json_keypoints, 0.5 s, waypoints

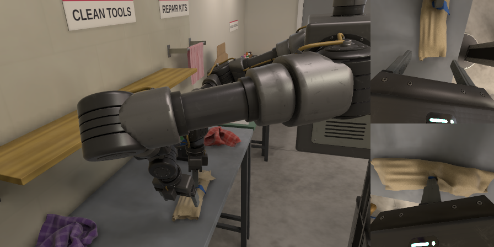R 464 -25 42, 1 12 -99, 36 -93 -11, 0. L 452 127 86, 0 -41 -91, -100 -1 0, 93. Base. Camera 128 759 637, 38 -84 -38, -92 -38 -8
{"right": {"points": [463.0, -39.1, 160.8, 460.5, -15.7, 42.7, 467.7, -34.2, 40.6]}, "left": {"points": [451.2, 175.8, 195.1, 395.4, 126.1, 85.6, 508.1, 127.5, 85.5]}, "base": [0.0, 0.0, 0.000]}

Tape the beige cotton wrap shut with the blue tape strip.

{"right": {"points": [463.3, -39.5, 163.2, 461.0, -16.5, 45.0, 468.0, -35.1, 43.0]}, "left": {"points": [452.5, 175.5, 194.9, 396.2, 126.2, 85.4, 508.9, 126.9, 85.2]}, "base": [0.0, 0.0, 0.001]}
